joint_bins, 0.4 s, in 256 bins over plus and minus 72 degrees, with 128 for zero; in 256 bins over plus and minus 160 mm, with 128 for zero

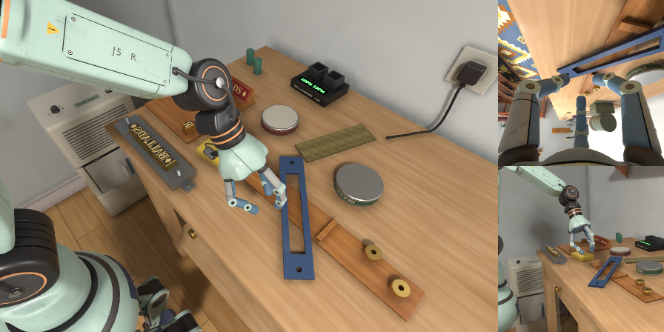R joints 13 -3 122 -36 45 30, 366 -199 1102, 13 -49 -86, 93 -25 28, 40, tips 0 -28 147, 24 15 146, -24 14 146. Torso joints 277. Base. Camera 139 -393 1577, 43 46 -78, 73 -68 0

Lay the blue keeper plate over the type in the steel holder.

135 134 116 149 131 114 128 128 112 128 142 136 128 113 136 128 128 128 128 128
